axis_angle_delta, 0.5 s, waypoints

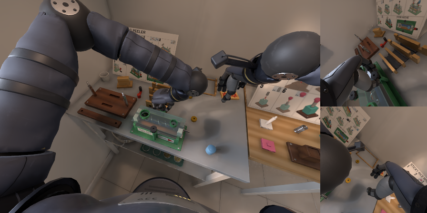R 438 -180 240, -1 -1 -100, 100 -8 -1, 36, tips 15 21 124, 24 73 125, 7 72 125, -10 40 66, -21 39 59. L 449 29 116, 0 0 -100, -39 -92 0, 20, tips 15 -28 124, 24 -63 126, 6 -64 125, -10 -40 65, -21 -39 59. Base. Head 6 52. Camera 125 8 542, 61 7 -79, 11 -99 0

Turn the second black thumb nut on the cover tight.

right position: -0.1 0.0 0.0; gripper: 3.6; thumb: 0.0 0.0 0.0; index: 0.0 0.0 0.0; middle: 0.0 0.0 0.0; ring: 0.0 0.0 0.0; little: 0.0 0.0 0.0
left position: 0.0 0.0 0.1; rotation: -0.01 0.00 -1.00 60.9; gripper: 0.5; thumb: 0.0 -1.2 -0.3; index: -0.1 0.6 -0.2; middle: 0.0 0.6 -0.3; ring: 0.0 0.0 -0.5; little: 0.1 -0.1 -0.4
base: 0.0 0.0 0.0
